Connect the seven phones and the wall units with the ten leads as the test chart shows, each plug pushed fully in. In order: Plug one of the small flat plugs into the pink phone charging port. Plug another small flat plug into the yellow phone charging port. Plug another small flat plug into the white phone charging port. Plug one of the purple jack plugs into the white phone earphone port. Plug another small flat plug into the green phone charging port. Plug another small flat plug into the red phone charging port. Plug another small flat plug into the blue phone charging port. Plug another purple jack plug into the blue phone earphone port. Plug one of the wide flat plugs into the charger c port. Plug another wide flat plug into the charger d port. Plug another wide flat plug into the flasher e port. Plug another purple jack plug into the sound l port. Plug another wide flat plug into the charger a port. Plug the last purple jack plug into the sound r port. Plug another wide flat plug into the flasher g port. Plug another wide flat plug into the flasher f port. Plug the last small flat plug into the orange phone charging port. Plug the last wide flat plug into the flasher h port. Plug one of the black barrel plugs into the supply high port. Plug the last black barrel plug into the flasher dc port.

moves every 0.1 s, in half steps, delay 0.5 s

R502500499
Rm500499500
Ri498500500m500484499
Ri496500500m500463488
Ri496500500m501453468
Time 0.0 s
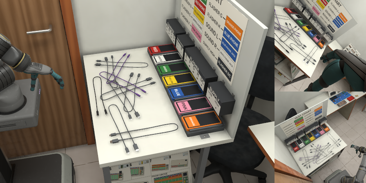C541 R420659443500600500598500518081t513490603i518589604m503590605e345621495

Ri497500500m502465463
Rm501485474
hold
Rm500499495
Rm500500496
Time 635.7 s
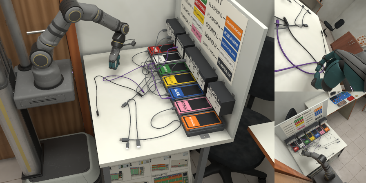C541 R468728562500600500451500413001t514524591i517539596m505536563e427637548

Ri500502502
Ri500502502
Ri500502502
Ri500502502
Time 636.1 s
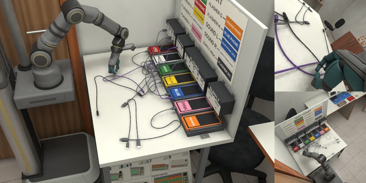C541 R467733560500600500451500413002t514524591i517540598m505536563e429638547

Ri500502502
R503502497i501503502
R505504496i501503502
R505506496i500503502
R502504499i500503501
R498502505
R495500513
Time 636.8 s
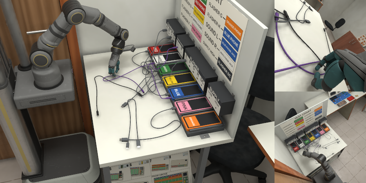C541 R467735560500600500451500413005t514524591i517546603m505536563e429639548

R493500518
R493500520
R491500524
R490500526
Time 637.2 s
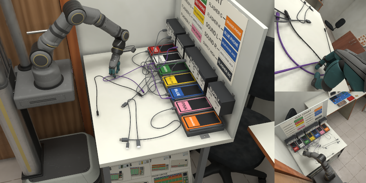C541 R468735560500600500451500413007t514524591i518549605m505536563e430639548

R487500530
R487500530
R487498530
R487498530
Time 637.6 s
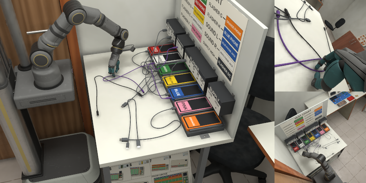C541 R467736563500600500451500413007t514524591i518550605m505536563e430640549

R485500530
R485500530
R487500530
R487500530e495502519
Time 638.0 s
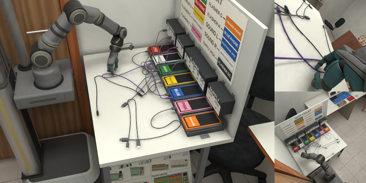C541 R464736568500600500451500413007t514524591i518550605m505536563e430640551

R487500530
R487500530
hold
R495498509
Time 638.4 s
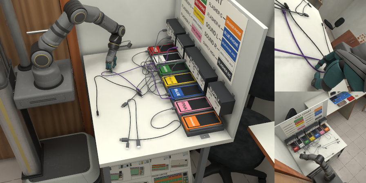C541 R462736573500600500451500413007t514524591i518550605m505536563e430641553

hold
hold
R502500499
hold
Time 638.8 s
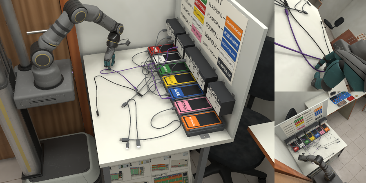C541 R460736579500600500451500413007t514524591i518550605m505536563e429642556

hold
hold
hold
hold
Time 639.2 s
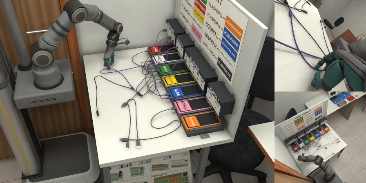C541 R459735580500600500451500413007t514524591i518550605m505536563e429641557

hold
hold
hold
hold
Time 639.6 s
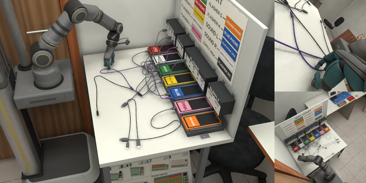C541 R459736580500600500451500413007t514524591i518550605m505536563e429642557

hold
hold
hold
hold
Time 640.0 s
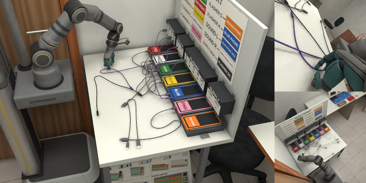C541 R459736580500600500451500413007t514524591i518550605m505536563e429642557

R500500500
R494500507503500503500
R490498513505498507500
R486498519506498508500
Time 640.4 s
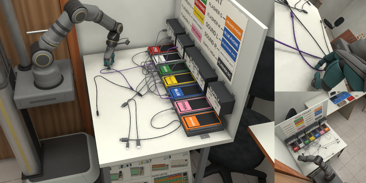C541 R459736580500600500451500413007t514524591i518550605m505536563e429642557

R485498522505498511500e510510498
R485500522505498511500e513512494
R485500522507498510500e515512494
R485500522507496510500e513512494
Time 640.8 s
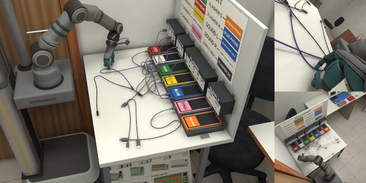C541 R459736580499600500451500413007t514524591i518550605m505536563e429642557

R485498522507496510500e513512494
hold
hold
R498500501
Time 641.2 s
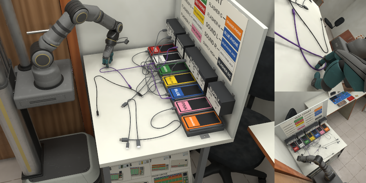C541 R456735584493600504453500412007t514524591i518550605m505536563e431643556

hold
hold
hold
hold
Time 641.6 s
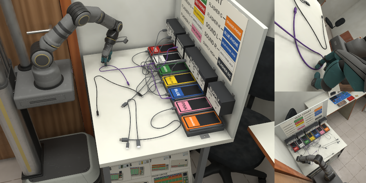C541 R454735588488599506454500411007t514524591i518550605m505536563e433645555

hold
hold
hold
hold
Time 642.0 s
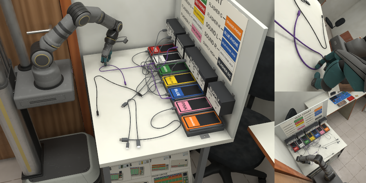C541 R454735588488599507454500411007t514524591i518550605m505536563e433645555

hold
hold
hold
hold
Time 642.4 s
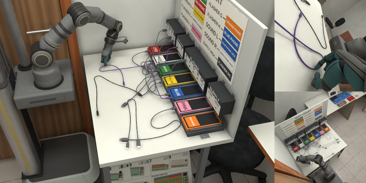C541 R454735588488599507454500411007t514524591i518550605m505536563e433645555

hold
R502494495
R505488491e503498488
R512474482e503494477
R519464474e499488472
R527452462
R531450456
R524462464
